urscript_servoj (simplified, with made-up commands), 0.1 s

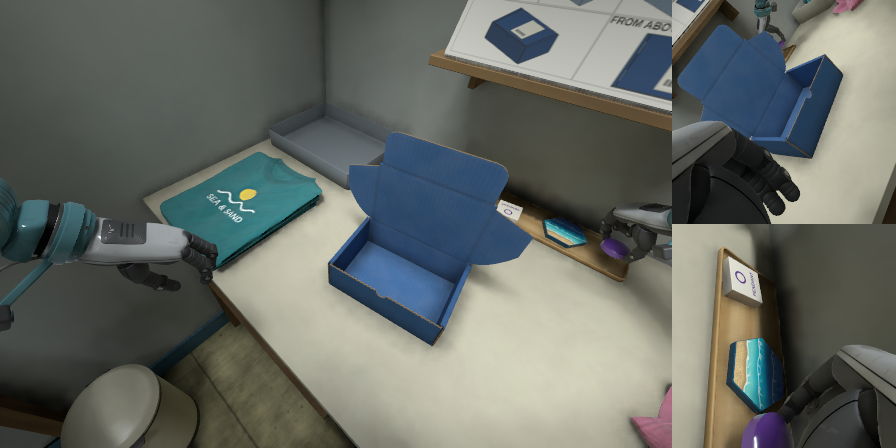R joints 74 79 -81 80 73 -38 0, 529 -578 868, 1 -25 -97, 100 9 -2, 28, tips 14 16 124, 15 73 125, 6 45 63. L joints 28 62 -12 135 86 -73 -20, 385 214 969, 13 -6 -99, -36 93 -10, 27, tips 15 -26 124, 21 -68 126, 4 -68 125. Torso joints 273. Base. Head 0 47. Camera 161 0 1328, 68 0 -73, 0 -100 0
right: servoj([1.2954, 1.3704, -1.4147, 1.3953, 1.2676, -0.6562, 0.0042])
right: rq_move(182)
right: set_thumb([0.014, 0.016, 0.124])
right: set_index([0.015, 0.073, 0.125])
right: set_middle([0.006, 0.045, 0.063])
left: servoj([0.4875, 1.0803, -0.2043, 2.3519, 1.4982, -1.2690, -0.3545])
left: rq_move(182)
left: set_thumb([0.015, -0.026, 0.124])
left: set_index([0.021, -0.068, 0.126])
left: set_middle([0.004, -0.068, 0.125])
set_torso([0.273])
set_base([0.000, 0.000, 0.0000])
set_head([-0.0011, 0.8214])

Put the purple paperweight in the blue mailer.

right: servoj([1.2794, 1.4449, -1.4030, 1.5070, 1.4431, -0.6550, -0.2102])
right: rq_move(221)
right: set_thumb([0.016, 0.036, 0.121])
right: set_index([0.017, 0.055, 0.121])
left: rq_move(181)
left: set_thumb([0.015, -0.025, 0.124])
set_base([0.000, 0.000, -0.0001])
